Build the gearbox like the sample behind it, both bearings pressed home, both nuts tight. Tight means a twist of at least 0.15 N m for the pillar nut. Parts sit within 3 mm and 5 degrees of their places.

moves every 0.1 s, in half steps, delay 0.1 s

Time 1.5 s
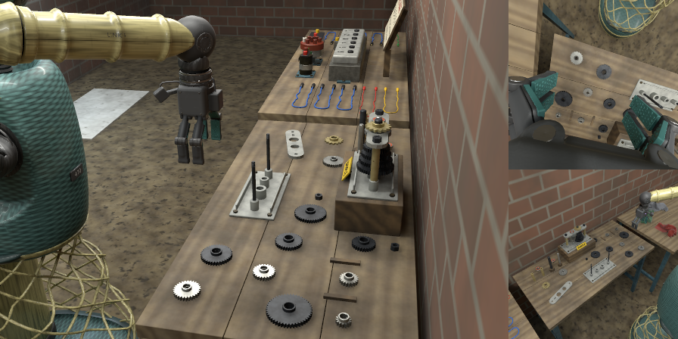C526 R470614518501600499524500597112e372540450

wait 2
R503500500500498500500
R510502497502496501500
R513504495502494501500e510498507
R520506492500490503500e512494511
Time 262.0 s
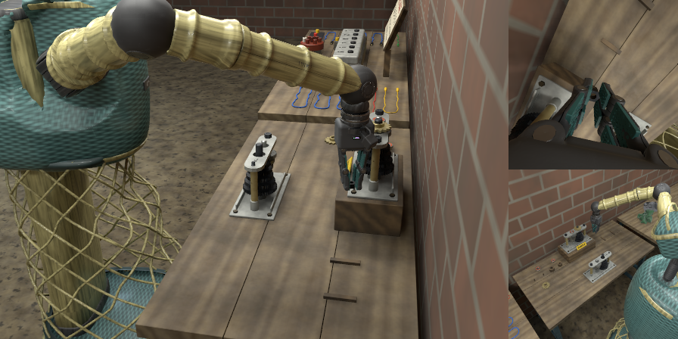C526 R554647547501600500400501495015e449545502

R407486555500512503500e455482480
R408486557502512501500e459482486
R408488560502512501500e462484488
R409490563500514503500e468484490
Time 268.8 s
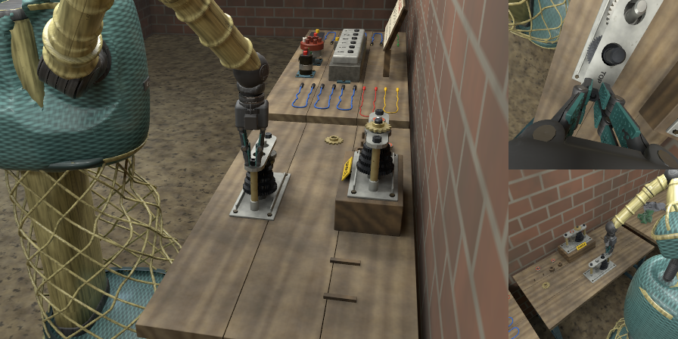C526 R496648583500600500598500483015e436509519

R498500506502544501500e505482523
R498500506500534503500e506486519
R498500506502532501500
R497500508502532501500e514458564
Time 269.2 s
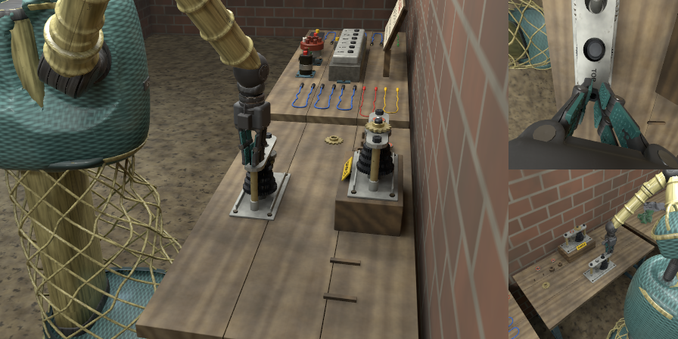C526 R496648583500600500588500452015e437503526

R497500508500532503500e521434608
R496500509499536502500e524434629
R496502509499544502500e523442634
R496502509500548503500e525454628
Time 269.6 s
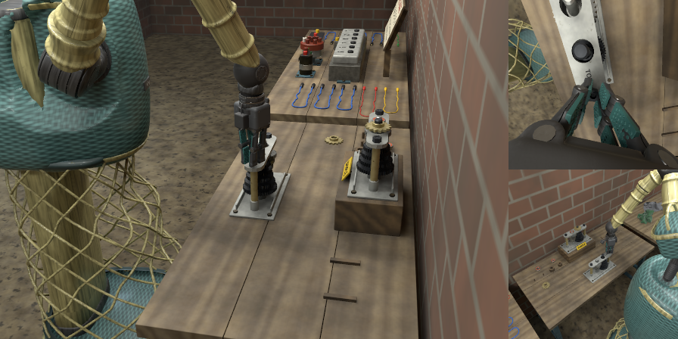C526 R496648582501600500569500428015e440491546

R496502509500550503500e522468614
R496502509499550502500e519478597
R496502509500548503500e519486584
R496502509500534503500
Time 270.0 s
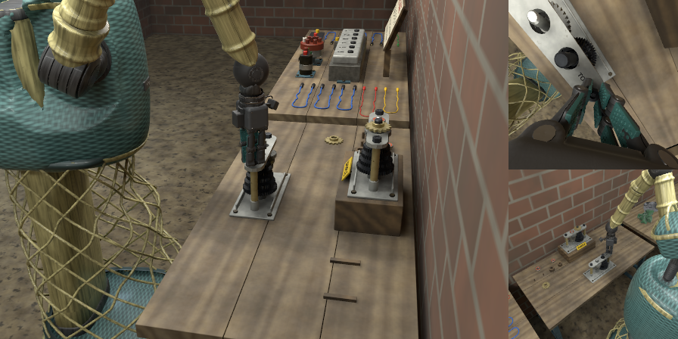C526 R497648582501600500537500407015e444483570

hold
hold
R499498502500500500500
hold
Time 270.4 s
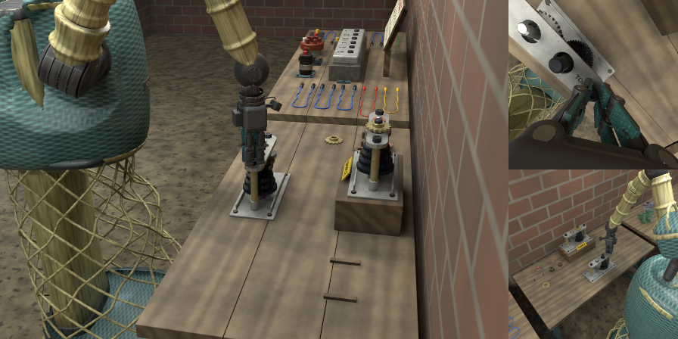C526 R497648582501600499527499404015e446482578

hold
hold
hold
R499500502
hold
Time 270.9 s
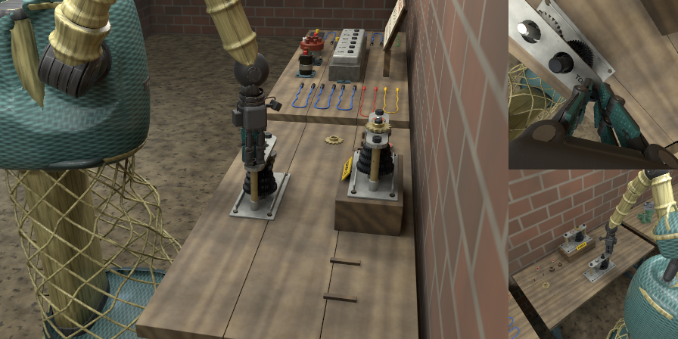C526 R497648582501600499527499404015e446482578

hold
hold
R500500500500500500513
hold
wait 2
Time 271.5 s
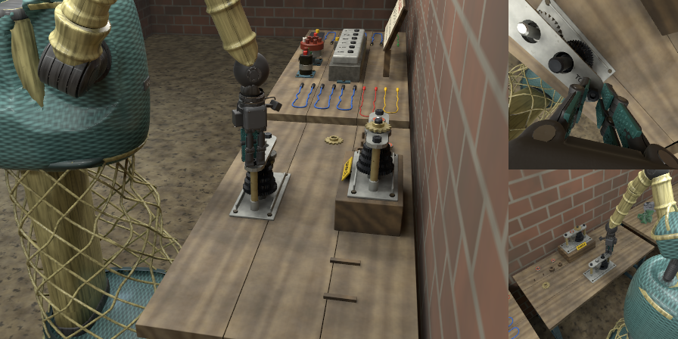C526 R497648582501600499527499404029e446482578

R499500502500492500500
R495500507502472501500e501500498
R497500508502448501500e500500503
R499500504500426500500e498504482
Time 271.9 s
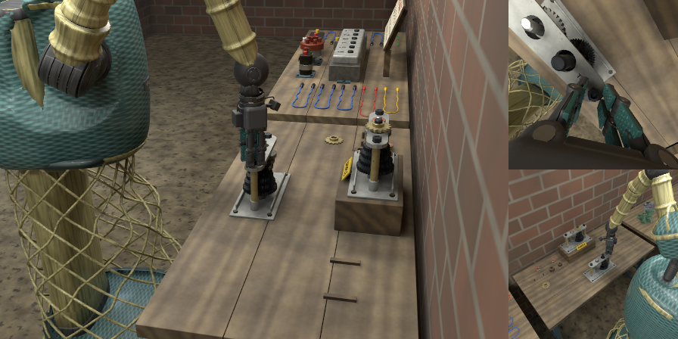C526 R496648583500600500536500407028e446482578

R499500502501412498500
R500500500503402500500
R500500500503398500500e487518425
R502500501501398498500e486522419
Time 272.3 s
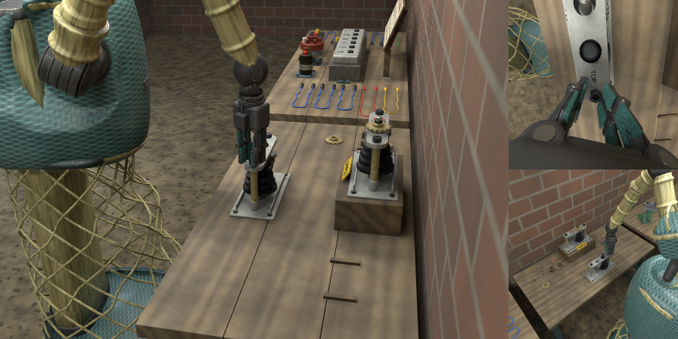C526 R496648583500600500585500448028e444483569

R500500503501396498500
R500500500501398498500e485532411
R501498498501398498500
R500498500501398498500e485542411
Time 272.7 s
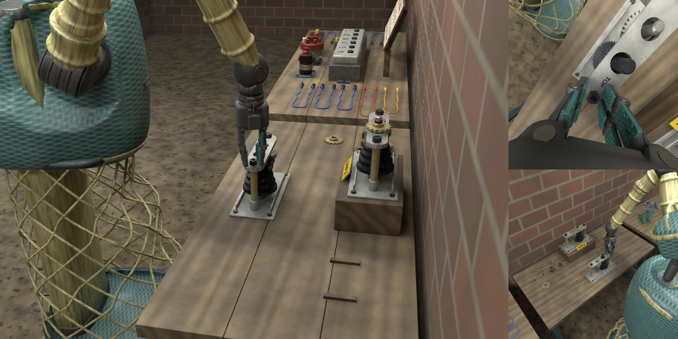C526 R496648583500600500597500524028e441489551

R500500503500398500500
R502500501500398500500e489550416
R500500500503398500500
R498500499503398500500e486552429
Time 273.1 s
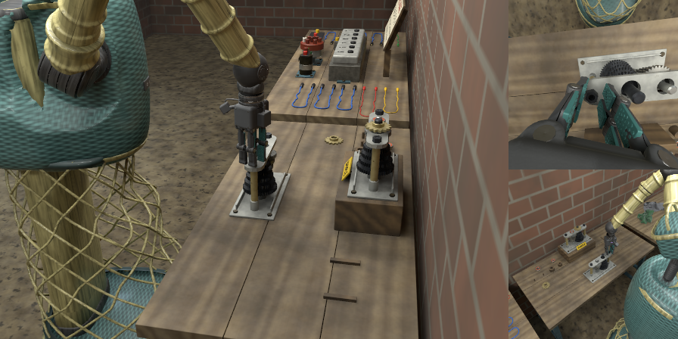C526 R496648583500600499551500586028e438499532

R500500500501396498500e491550440
R502498501501398498500e491548447
R502498501500398500500e493546451
R500500500500396500500
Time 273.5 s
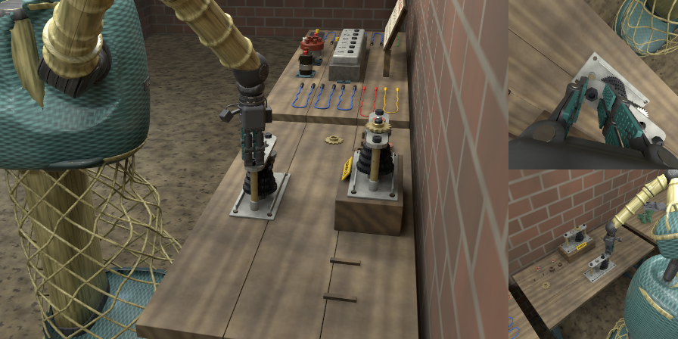C526 R496648583500600500475500597028e435510518

R500500500501396498500e493542461
R499500502501398498500e492542463
R499500502501398498500
R500500500501398498500e495536472
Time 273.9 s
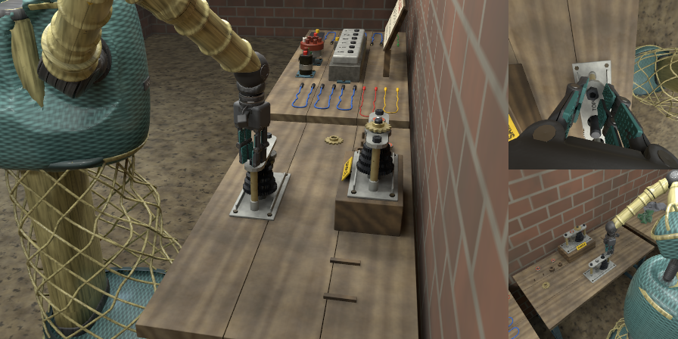C526 R496648583500600500413500550028e434519509

R500500500500396500500e496536470
R500500500500398500500
R500500500501398498500e495528479
R499500502501396498500e497532480
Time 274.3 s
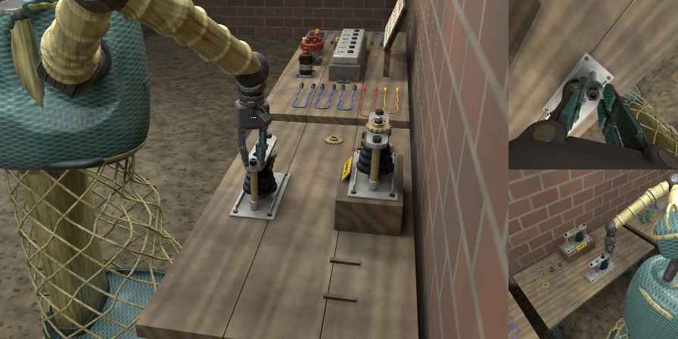C526 R496648583500600500404500473028e433526503

R499498502500398500500e497530480
R502498501500398500500
R500500500501398498500e496524485
R499500502501396498500
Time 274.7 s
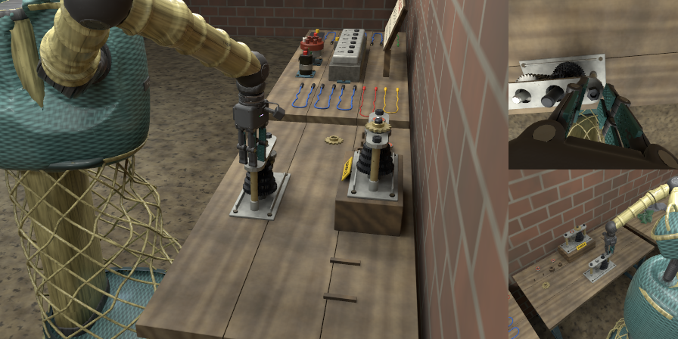C526 R496648583500600500443500418028e432532499

R497500500500402500500e499522487
R502500501500428500500
R502502501500456500500
R499502502500480500500
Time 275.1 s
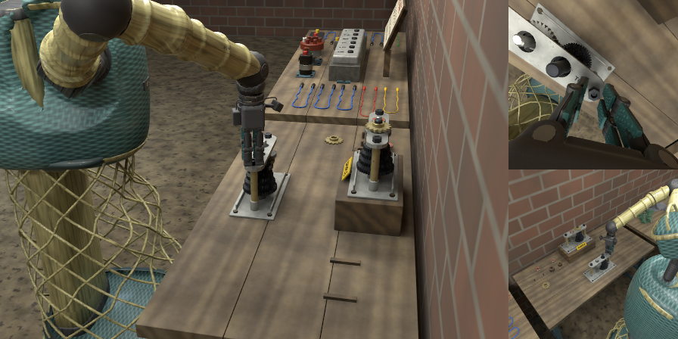C526 R496648583500600500514500401028e432537497

R499500502
hold
R502500501500500500472
hold
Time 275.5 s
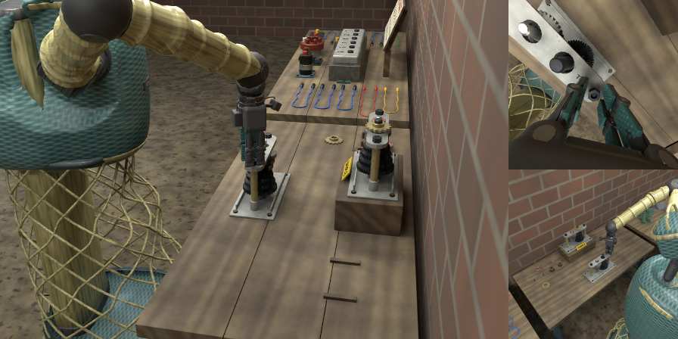C526 R496648583500600500527500404028e432537497

R499498502
hold
R498498503500506500500
R498498503500524500500
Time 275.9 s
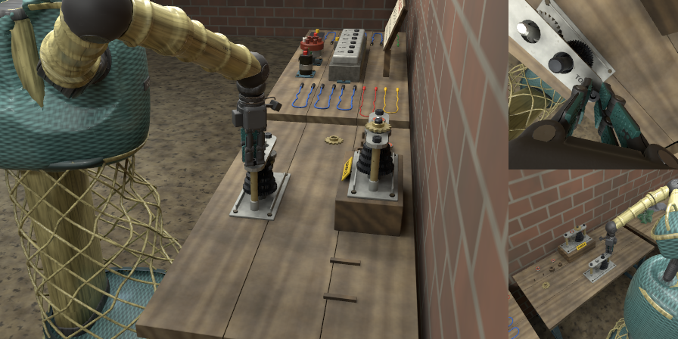C526 R496649583500600500527500404016e432537497

R498498503500548500500e500496503
R498498503500574500500
R498498503500594500500e502482511
R499498504499602502500
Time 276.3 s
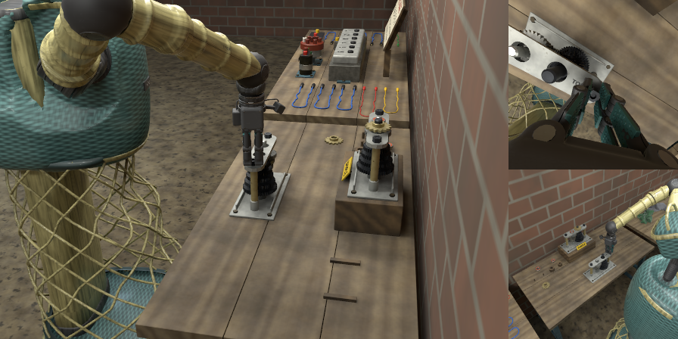C526 R496649583500600500493500400016e432535497

R499498504499604502500e502476514
R499498504500604500500
R498498503500604500500
R499498504500604500500e504472518
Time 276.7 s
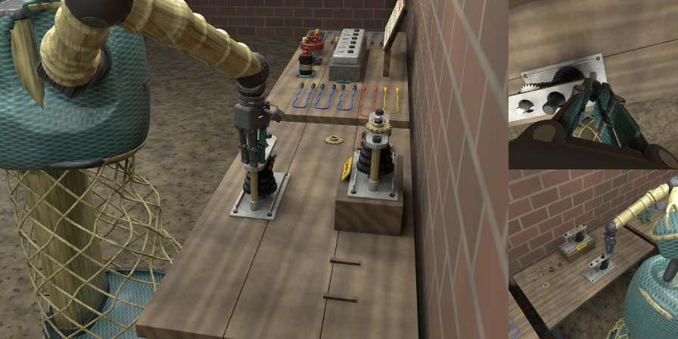C526 R496649583500600500425500434016e433531501

R499498504499602502500
R499498504500602500500e504470522
R499498504500604500500
R499498504500604503500e505466528
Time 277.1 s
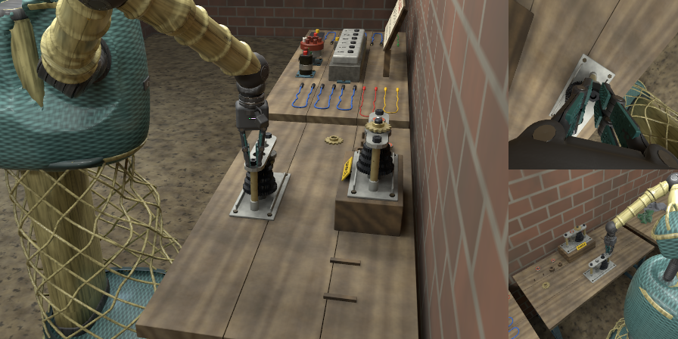C526 R496649583500600500400500506016e434524505

R498498506499604502500e506466529
R498498506499604502500
R498498506500604500500
R498498506500604500500e507458542
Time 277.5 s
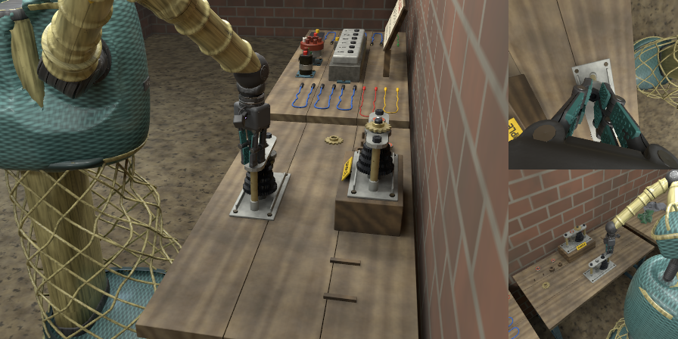C526 R496649583500600500434500575015e435516512

R498498506500602503500
R498498506502602501500e509456550
R498498506499604502500e510454556
R497498508499604502500
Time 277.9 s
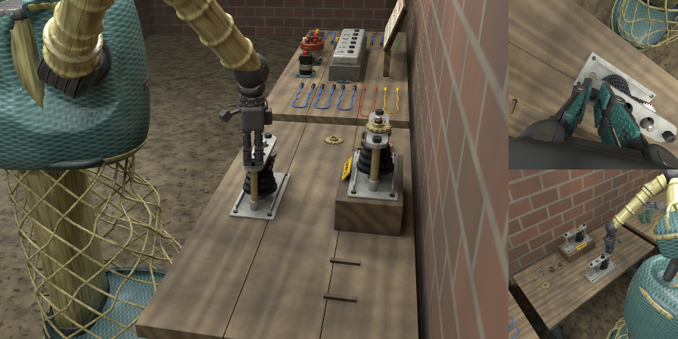C526 R496649583500600500507500600015e436506522

R497500508500602500500e510452569
R497500508500602500500e514454571
R497500508500604503500e515456579
R497500508500604503500e515456586
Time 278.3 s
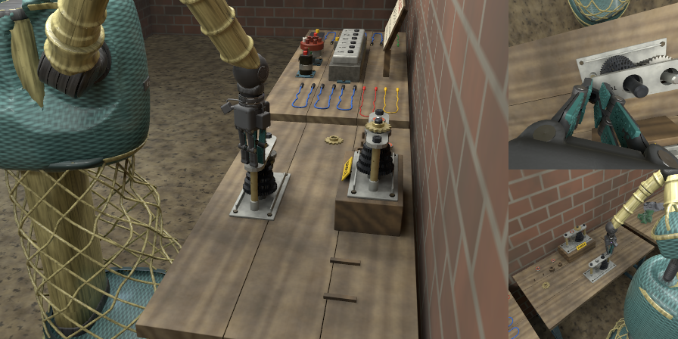C526 R496648582501600500575500566015e439496537

R497500508499604502500e516462588
R496500509499604502500e518466586
R496500509499604502500e518472586
R496500509500602503500
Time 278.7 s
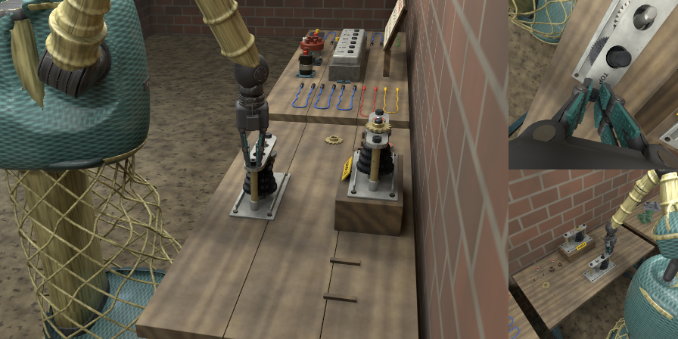C526 R496648582501600500600499493015e442487555

R496500509500604503500
R496500509500604503500e514486576
R496500509499598504500e513490568
R496500509499580504500e514492566
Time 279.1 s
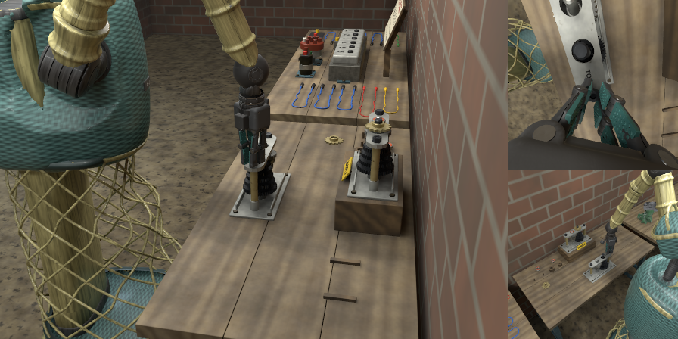C526 R497648582501600500566499425015e445483573

R496500509500556503500e512494560
R496500509502528501500e507498535
R496500509502510501500e503500510
Re501500498
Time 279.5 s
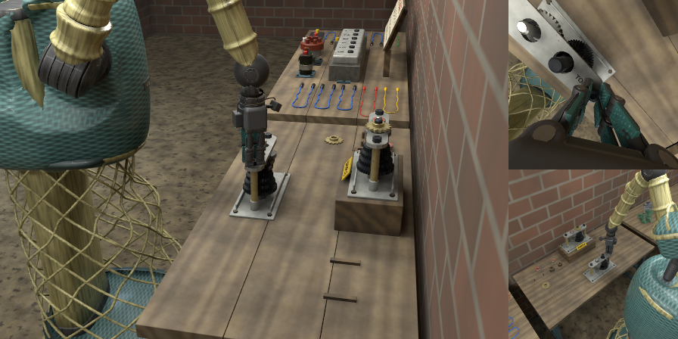C526 R497648582501600499529499404015e447482585

hold
R499498502500500500500
hold
hold
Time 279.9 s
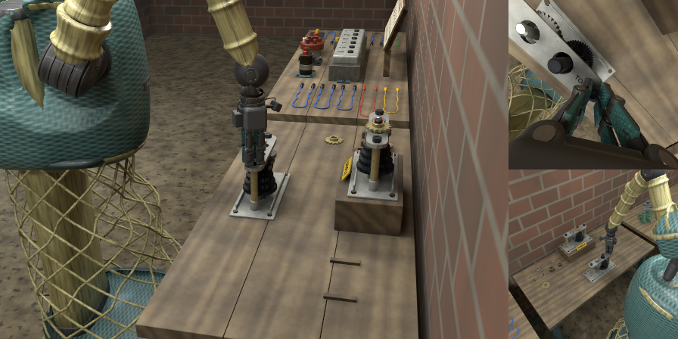C526 R497648582501600499526499404015e447481585

hold
R500500500
hold
hold
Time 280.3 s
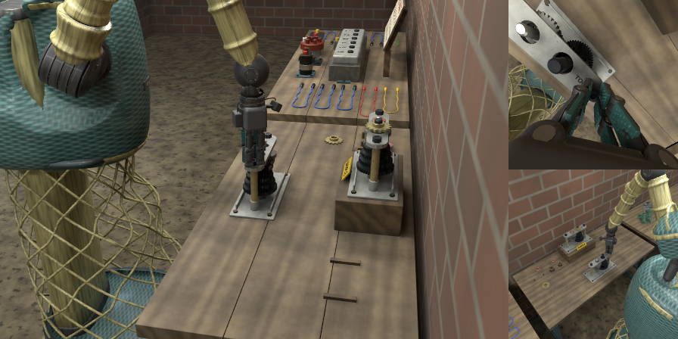C526 R497648582501600500526499404015e448482585

hold
R500500500500500500513
hold
hold
hold
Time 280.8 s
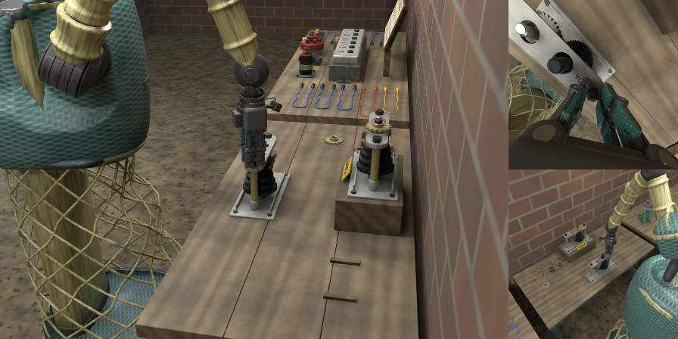C526 R497648582501600500526500404029e448482585

hold
R498500506500484500500e500500500
R496500509502460501500e499500504
R497500508502438501500e500500497
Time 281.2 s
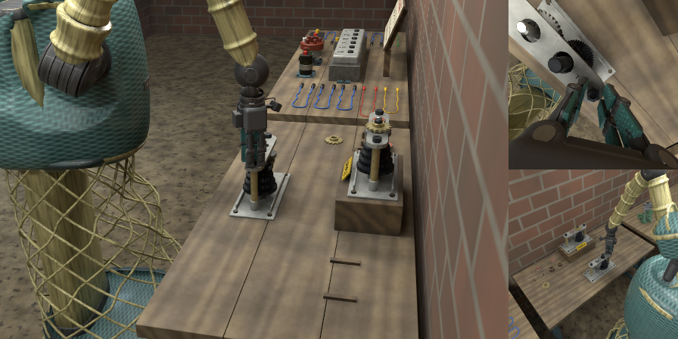C526 R497648582500600500531500405028e448482585

R498500503501418498500
R500500500501406498500
R500498500501400498500
R500498503503398500500e489512426
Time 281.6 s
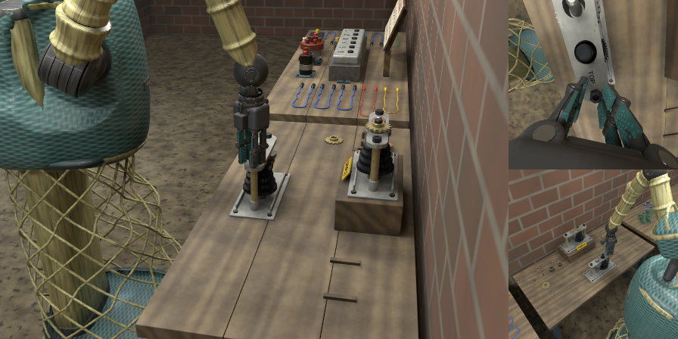C526 R496648583500600500572500431028e447482580

R500498503503398500500e487516418
R500500500501398498500e487520418
R501500498501396498500
R500500500501398498500
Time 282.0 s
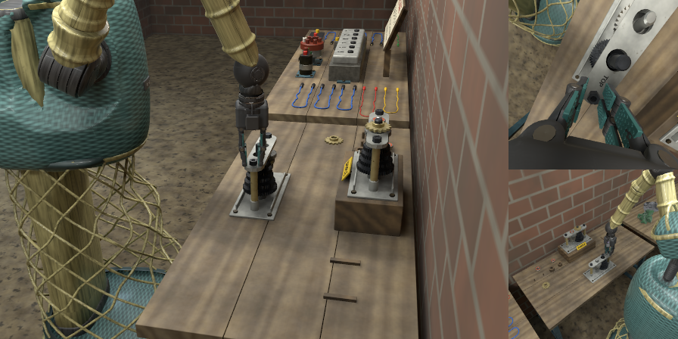C526 R496648583500600500599500512028e444485564

R500500500501398498500e485532414
R500500500500398500500
R500500500500398500500e485544411
R502500501501398498500
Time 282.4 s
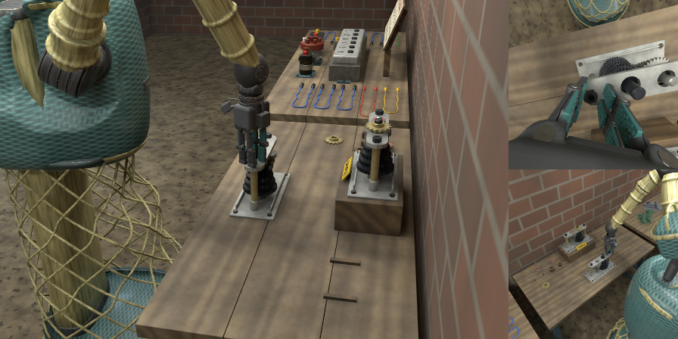C526 R496648583500600500561500580028e441492545

R500498500501398498500e485548418
R500498500501398498500
R500500500500398500500e490550431
R499500502500398500500
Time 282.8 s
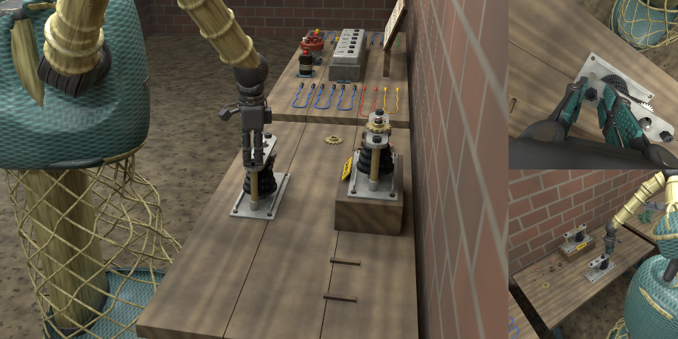C526 R496648583500600500496500600028e437502527

R502500501501398498500e489548446
R499500502501398498500
R499500502500396500500e492544455
R500498500500396500500
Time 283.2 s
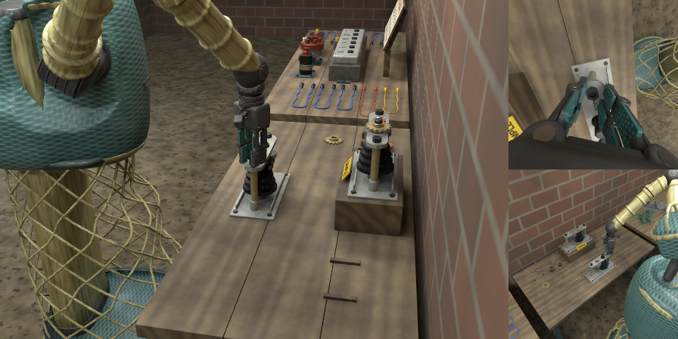C526 R496648583501600500420500560028e435513515

R500500500500398500500e494540464
R500500500501398498500
R500500500500398500500e496536470
R499500502500398500500
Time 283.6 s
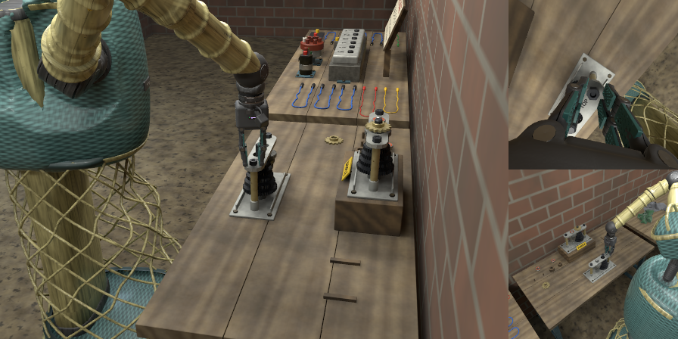C526 R496648583500600500401500485028e434522507

R500500503501396498500e496530478
R500500500500396500500
R500498500500396500500e497530480
R500498500500398500500
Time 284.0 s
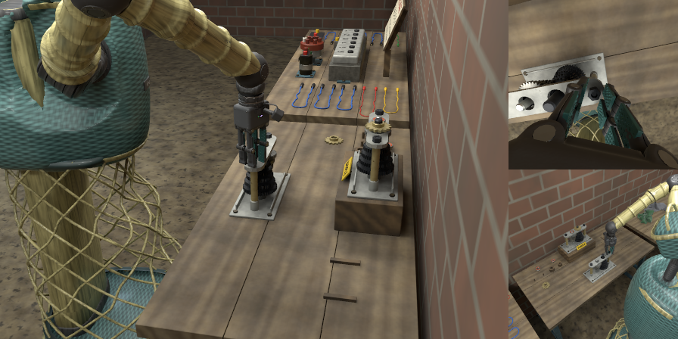C526 R496649583500600500434500425028e433528502

R500500500502398501500e497528480
R499500502502412501500
R500502503501440498500
R500502503501466498500
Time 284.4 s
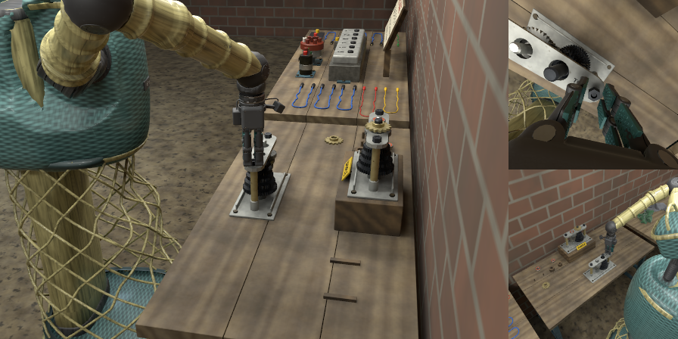C526 R496648583499600500512500401028e433534498

R500500500500486500500
hold
hold
R499500502500502500472
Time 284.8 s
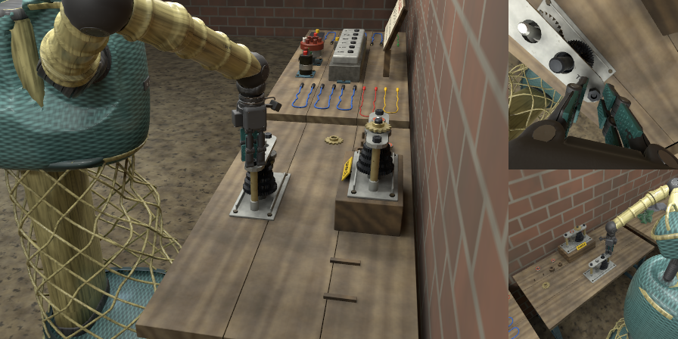C526 R496649583500600500527500404028e432535498

hold
hold
hold
hold
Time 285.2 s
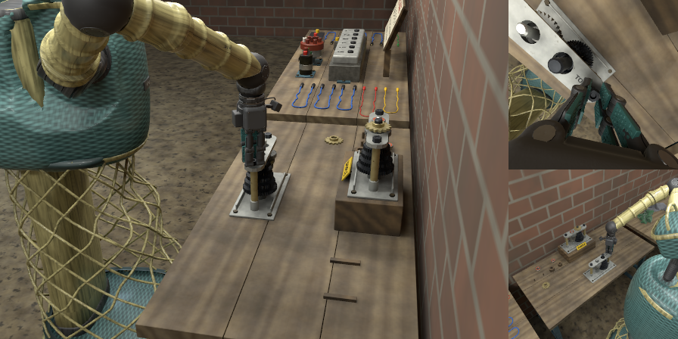C526 R496649583500600500527500404017e432535498

hold
R498498503500510500500
R498498503500532500500e500498503
R499498504500558500500
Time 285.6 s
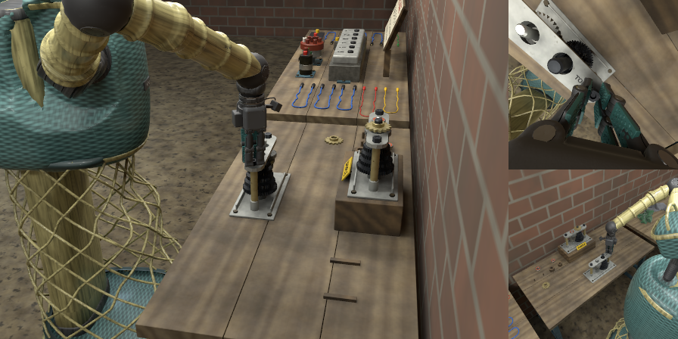C526 R496649583500600500524500403016e432534498

R499498504500584500500e502482511
R499498504499598502500
R499498504499604502500e504476515
R499498504500604500500
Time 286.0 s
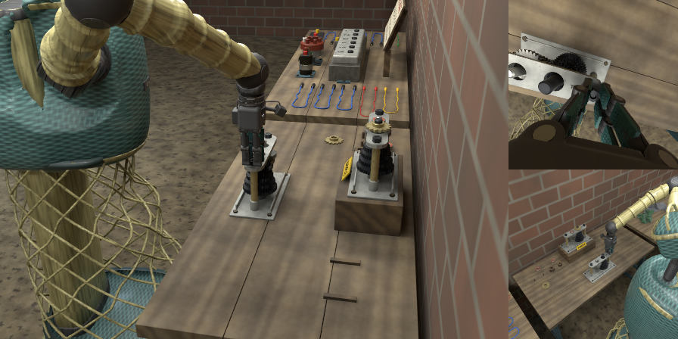C526 R496649583500600500467500406016e433531501

R499498504500604500500
R499498504500604500500e504470522
R499498504500604500500
R499498504500604500500e506468526
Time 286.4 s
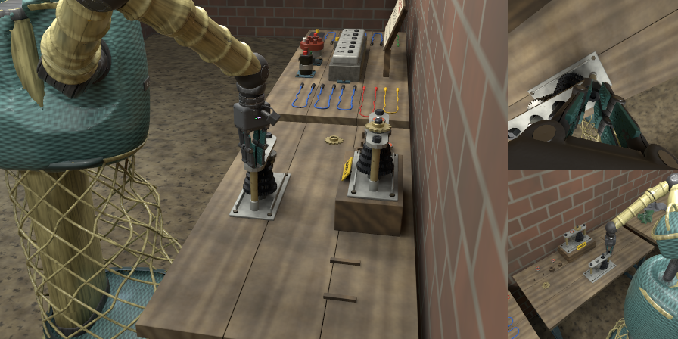C526 R496649583500600500410500457016e434525505

R498498506499602502500
R498498506500604503500e505464531
R498498506502604501500
R498500506500604500500e507460539
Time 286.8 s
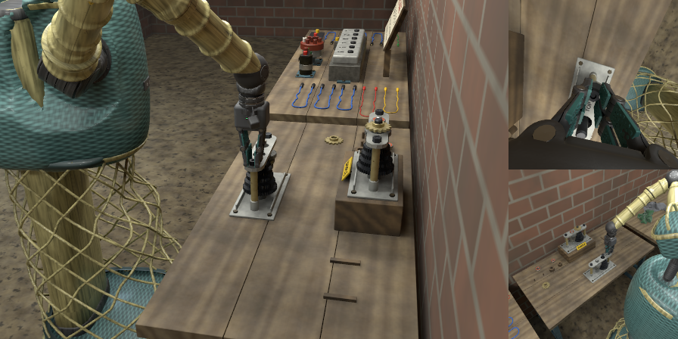C526 R496649583500600500406500534015e435517511

R498500506499604502500
R498500506500604503500e510456549
R498500506500604503500e510456551
R498500506499604502500e513454558
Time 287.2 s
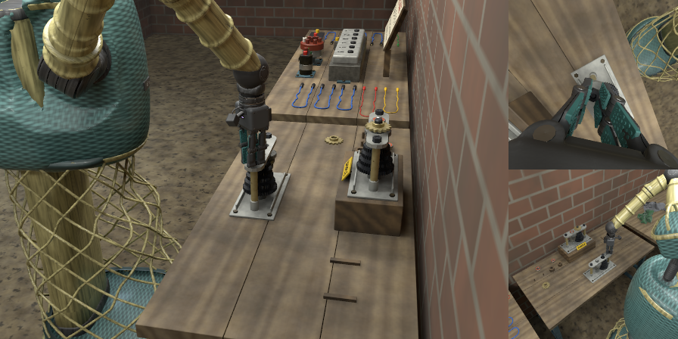C526 R496649583500600500448501586015e436508521

R497500508499604502500
R497500508499602502500e512452572
R497500508499604502500e513456575
R497500508502604501500e515456582
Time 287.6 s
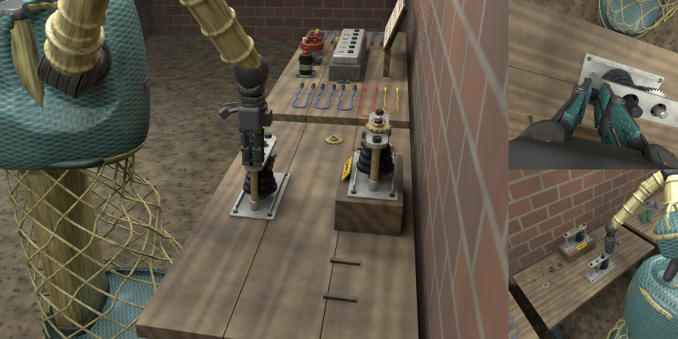C526 R496649582500600499533501594015e439497535

R497500508502604501500e516458588
R497500508499604502500e518464586
R496500509499604502500e517470583
R496500509500604503500e517474583
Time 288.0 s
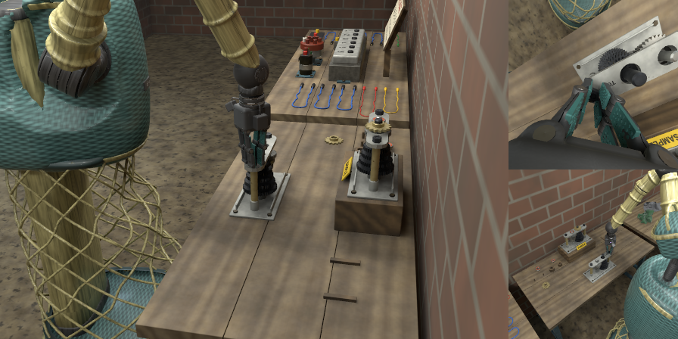C526 R496649582501600500586500552015e442488553

R496500509500602503500e515480579
R496502509500604503500e514486576
R496502509499604504500e515488572
R496502509499604504500e514490566
